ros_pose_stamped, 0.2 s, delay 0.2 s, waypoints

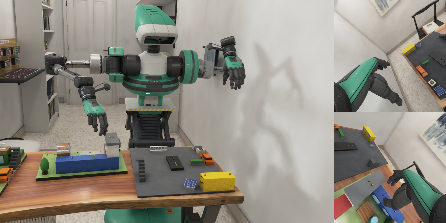R 466 -280 934, 1 1 -100, 88 47 1, 44, tips 15 17 124, 24 76 125, 7 76 125, -10 41 65, -22 39 59. L 360 328 1126, 0 -1 -100, -100 1 0, 96, tips 15 12 123, 21 -106 124, 4 -106 125, -13 -107 122, -28 -104 102. Base. Camera 1654 -231 1336, -95 19 -25, 19 98 5
right_pose: {position: {x: 0.4660, y: -0.2802, z: 0.9344}, orientation: {x: 0.513, y: 0.858, z: 0.006, w: 0.001}}
right_gripper: {position: 0.0439}
right_thumb: {thumb_x: 0.0150, thumb_y: 0.0175, thumb_z: 0.1242}
right_index: {index_x: 0.0240, index_y: 0.0763, index_z: 0.1255}
right_middle: {middle_x: 0.0065, middle_y: 0.0764, middle_z: 0.1253}
right_ring: {ring_x: -0.0098, ring_y: 0.0411, ring_z: 0.0648}
right_little: {little_x: -0.0218, little_y: 0.0390, little_z: 0.0586}
left_pose: {position: {x: 0.3603, y: 0.3281, z: 1.1256}, orientation: {x: 0.703, y: -0.711, z: 0.003, w: 0.001}}
left_gripper: {position: 0.0960}
left_thumb: {thumb_x: 0.0150, thumb_y: 0.0120, thumb_z: 0.1231}
left_index: {index_x: 0.0211, index_y: -0.1057, index_z: 0.1242}
left_middle: {middle_x: 0.0040, middle_y: -0.1062, middle_z: 0.1253}
left_ring: {ring_x: -0.0126, ring_y: -0.1069, ring_z: 0.1215}
left_little: {little_x: -0.0282, little_y: -0.1044, little_z: 0.1022}
base: {forward: 0.0000, left: 0.0000, turn_left: 0.000}

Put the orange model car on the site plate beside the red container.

right_pose: {position: {x: 0.4621, y: -0.1740, z: 0.9374}, orientation: {x: 0.411, y: 0.912, z: 0.006, w: -0.002}}
right_gripper: {position: 0.0438}
right_thumb: {thumb_x: 0.0151, thumb_y: 0.0176, thumb_z: 0.1242}
right_index: {index_x: 0.0239, index_y: 0.0764, index_z: 0.1255}
right_middle: {middle_x: 0.0065, middle_y: 0.0765, middle_z: 0.1253}
right_ring: {ring_x: -0.0098, ring_y: 0.0410, ring_z: 0.0645}
right_little: {little_x: -0.0216, little_y: 0.0391, little_z: 0.0591}
left_pose: {position: {x: 0.3604, y: 0.3282, z: 1.1255}, orientation: {x: 0.707, y: -0.707, z: 0.000, w: 0.001}}
base: {forward: -0.0003, left: 0.0004, turn_left: 0.000}
